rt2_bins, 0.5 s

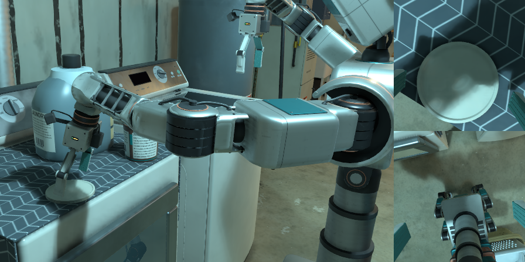R 418 -33 310, 0 0 -100, 0 -100 0, 144. L 697 498 40, 24 10 -97, 38 -93 0, 144. Camera -42 1180 509, 45 -84 -31, -88 -48 4

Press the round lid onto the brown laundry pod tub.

0 128 128 128 128 128 128 0 131 129 116 128 129 128 0
